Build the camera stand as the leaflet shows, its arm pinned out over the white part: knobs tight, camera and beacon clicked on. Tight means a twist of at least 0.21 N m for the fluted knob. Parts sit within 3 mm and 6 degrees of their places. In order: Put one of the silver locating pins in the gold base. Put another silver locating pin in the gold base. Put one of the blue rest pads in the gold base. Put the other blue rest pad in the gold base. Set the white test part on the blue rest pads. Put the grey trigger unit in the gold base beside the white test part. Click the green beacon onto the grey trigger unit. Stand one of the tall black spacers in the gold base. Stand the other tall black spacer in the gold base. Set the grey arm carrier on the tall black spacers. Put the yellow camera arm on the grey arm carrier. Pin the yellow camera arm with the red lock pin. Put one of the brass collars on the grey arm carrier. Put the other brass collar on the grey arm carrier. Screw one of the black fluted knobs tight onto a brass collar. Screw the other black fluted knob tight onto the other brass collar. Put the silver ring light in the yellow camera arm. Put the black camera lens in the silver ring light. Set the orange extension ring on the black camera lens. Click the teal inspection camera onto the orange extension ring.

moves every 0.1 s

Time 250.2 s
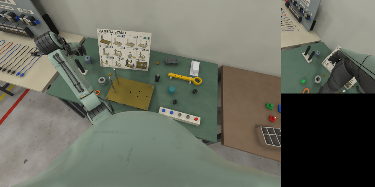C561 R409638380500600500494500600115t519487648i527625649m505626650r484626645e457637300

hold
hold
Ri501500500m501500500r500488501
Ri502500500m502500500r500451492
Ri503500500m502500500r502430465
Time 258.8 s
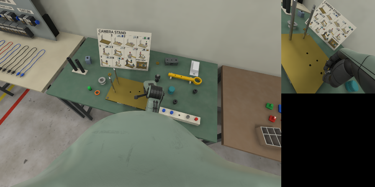C561 R510697361501600499494501600012t520538649i531570650m508570650r486552567e500662251

R454509521
R455508522
R457508521
R460508520
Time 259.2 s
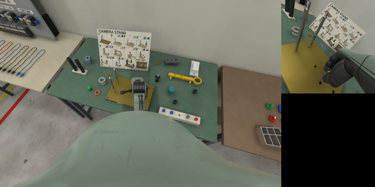C561 R490701371501600499494501600012t520538649i531570650m508570650r486552567e499662257

R470509515
R482508510
R493505504
hold
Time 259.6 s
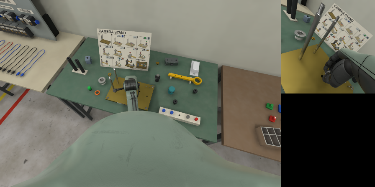C561 R481704375500600499494501600012t520538649i531570650m508570650r486552567e498661262

hold
hold
hold
hold
hold
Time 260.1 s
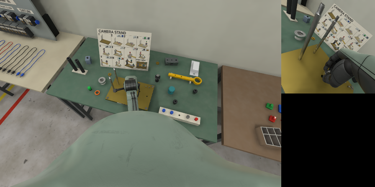C561 R481704375500600500494500600012t520538649i531570650m508570650r486552567e498661261

R500501500
R500503499
R500505499501500500500
R500506500
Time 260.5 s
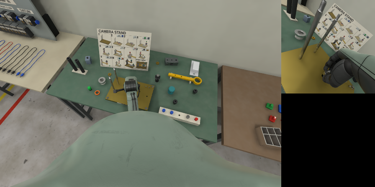C561 R481706375500600500494500600012t520538649i531570650m508570650r486552567e498662261

R500505500501500500500
R500505499501500500500
R500505499501500500500
R500505500
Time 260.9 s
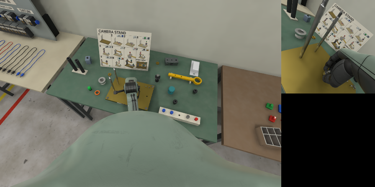C561 R481708375500600502494498600012t520538649i531570650m508570650r486552567e498662260

R500506500
R500506500
R500505500
R500505500
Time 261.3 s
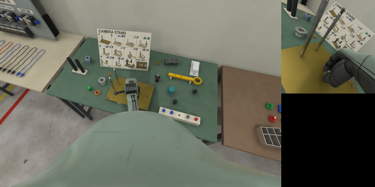C561 R481710375500600502494498600012t520538649i531570650m508570650r486552567e498662259

R500504500
R500500500
hold
Rt501513496i498492497
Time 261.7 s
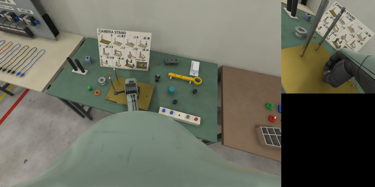C561 R481710375500600502494498600012t520538649i531570650m508570650r486552567e498662259

hold
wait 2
R500499500t501511497i499493498m500495498
Rt500504499i500498499m500498499
Rt500499500i500501500m500501500
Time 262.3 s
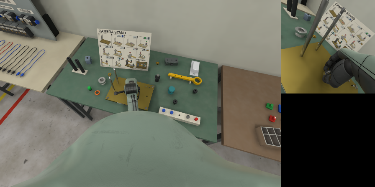C561 R481710375500600502494498600014t520537649i531570650m508570650r486552567e498662259

hold
Ri499501500m500501500
Rt500499500i500501500m500501500
Rt500498500i500503500m500503500
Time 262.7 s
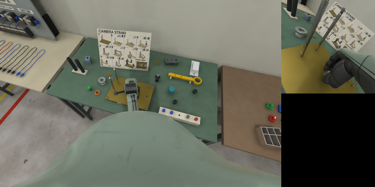C561 R481710375500600502494498600017t520536649i531572650m508572650r486552567e498662259

Rt500494500i500508500m500508500r500499503
Rt500492500i500510500m500510500r500499506
Rt500495500r500499506
Rt500499500r500499506
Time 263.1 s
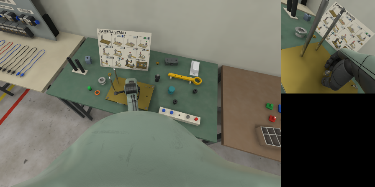C561 R481710375500600502494498600034t519529649i531582650m508582650r487551574e498662259

R500498500r500498505
R500489499t500497500i500503500m500504500r500498505
R502480498t500494500i500506500m500506500
R511476494
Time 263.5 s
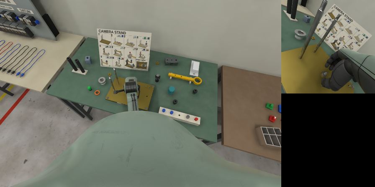C561 R482704374500600502494498600042t519526649i531587650m508587650r487549579e498662259

R523477488
R535484482
R543492478
R546497475
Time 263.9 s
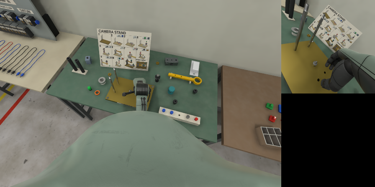C561 R497698366500600502494498600046t519524649i531589650m508588650r487549579e500662253

R546497476
R545497476
R545498476
R546498476
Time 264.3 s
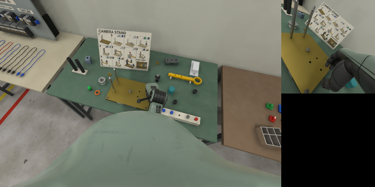C561 R518697355499600503494497600046t519524649i531589650m508588650r487549579e499662245

R546497476
R546497476
R546497476498501499500
R546497476
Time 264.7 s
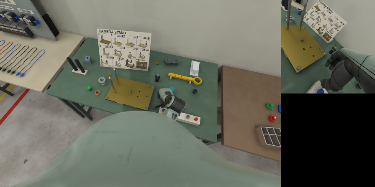C561 R538695344500600502494498600046t519524649i531589650m508588650r487549579e498662245

R546496476
R546496476
R546496476
R546496476
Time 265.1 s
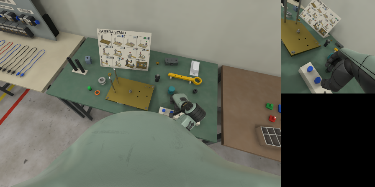C561 R558693333500600502494498600046t519524649i531589650m508588650r487549579e501662249

R546496477
R545497477
R541499479
R530502484498500500500
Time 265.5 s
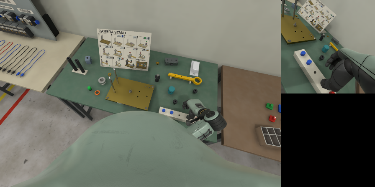C561 R576692324500600502494498600046t519524649i531589650m508588650r487549579e510662253

R519504490
R509503496
hold
hold
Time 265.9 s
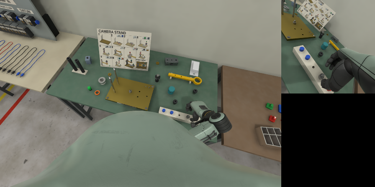C561 R580694322500600500494500600046t519524649i531589650m508588650r487549579e514661254

hold
hold
hold
hold
R500506500t500505500i500496500m500496500
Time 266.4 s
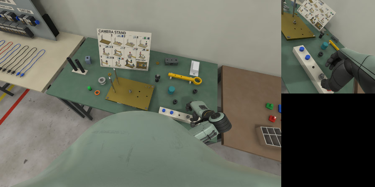C561 R580694322500600500494500600045t519524649i531588650m508588650r487549579e514661254

R501514500t500507500i500495500m500495500
R500520500i500494500m500495500
R500521500500500499500t500505500i500494500m500495500
R500518500t500504500i500494500m500495500
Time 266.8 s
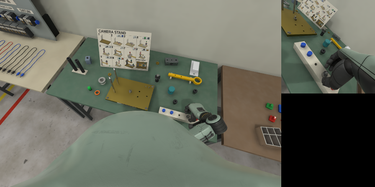C561 R580702322500600500494500600030t519531649i531581650m508581650r487549579e512662253

R500513500t500504500i500494500m500495500
Rt500504500i500494500m500495500
R500502500t500504500i500494500m500495500
R500500500t500504500i500494500m501495500
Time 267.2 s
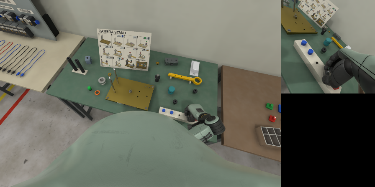C561 R580705322501600500494500600019t520536649i531573650m508575650r487549579e511662253

Rt500505500i500494500m501495500
Rt500502500i500498500m500495500
Rt500500499m500494500
Rt500505499i499496499m500498499
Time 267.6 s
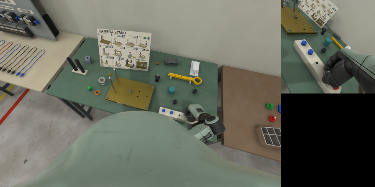C561 R580705322501600500494500600015t519536649i531571651m508570651r487549579e511662253

Rt501511497i499493498m500498498r500500498
Rt501514497i499493498m499497498r500500496
Rt501512497m499496498
Rr500500497
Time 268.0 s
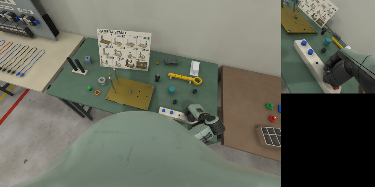C561 R580705322501600500494500600013t519538649i531570651m508571650r487549576e511662253

Rm500495498r500500497
Rt502511497i498493498r500500497
Rt502512497r500501497
R500499500r500501497
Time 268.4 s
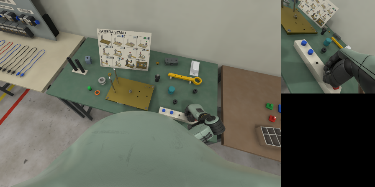C561 R580705322501600500494500600013t519538649i531570651m508570650r487549572e511662253

R500491500i499492497r500501497
R497483503r500501497
R485482511
R472485520
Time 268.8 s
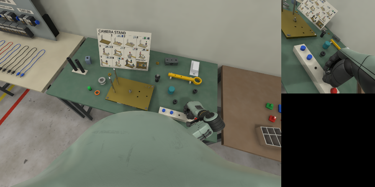C561 R575698325501600500494500600013t519538649i532570650m508570650r487550568e510662253

R463490526t502514496i498492497m500494497r500501499
R459494529t502515496i498491497
R457498530
R457500529t503515496
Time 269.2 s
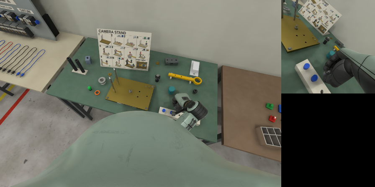C561 R557696338501600499494501600012t519539649i532570650m508570649r487551568e505662251

R457502528501500501500
R456505527
R456506526
R455507526
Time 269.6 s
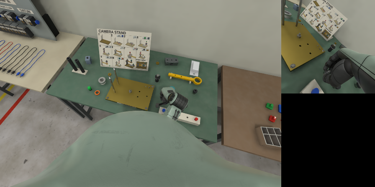C561 R538698350501600499494501600012t519539649i532570650m508570649r487551568e501662249

R455507526
R456506526
R458506526
R461506524
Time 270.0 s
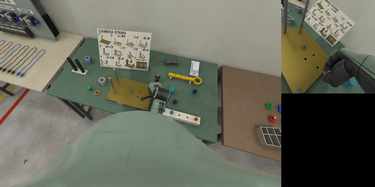C561 R519701361501600499494501600012t519539649i532570650m508570649r487551568e501662251

R471507518
R483507511
R493505505
hold
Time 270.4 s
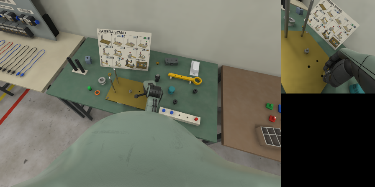C561 R512704366500600500494500600012t519539649i532570650m508570649r487551568e501662253

R500500500
hold
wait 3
R500501499
R500504499
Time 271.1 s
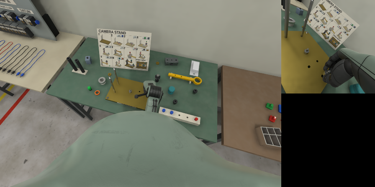C561 R512704365500600500494500600012t519539649i532570650m508570649r487551568e501662253

R500505500500500501500
R501505500
R501505500
R500505500501500500500
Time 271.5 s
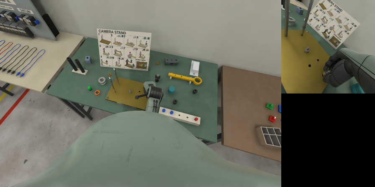C561 R512706365499600500494500600012t519539649i532570650m508570649r487551568e501662252

R500505500
R500506499
R500505500
R500505500
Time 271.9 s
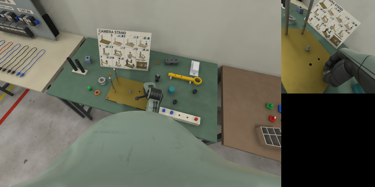C561 R512709365499600501494499600012t519539649i532570650m508570649r487551568e501662252

R500505500
R500505500t504515496i497490497
hold
R500500500
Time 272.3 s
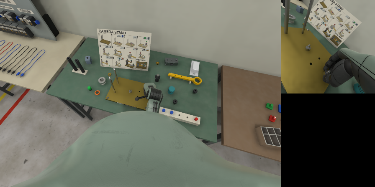C561 R512710366499600501494499600012t519539649i531570651m508570649r487551568e501662252

hold
hold
hold
hold
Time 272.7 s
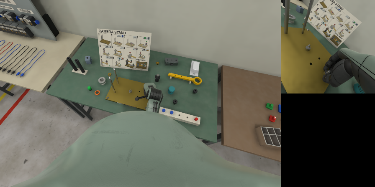C561 R512710365499600501494499600012t520539649i531570651m508570649r487551568e501662252

hold
Rt502511497i498493498m500497499
R499499500t501503499i500498499m500499499
Rt500499500i500501500m500501500
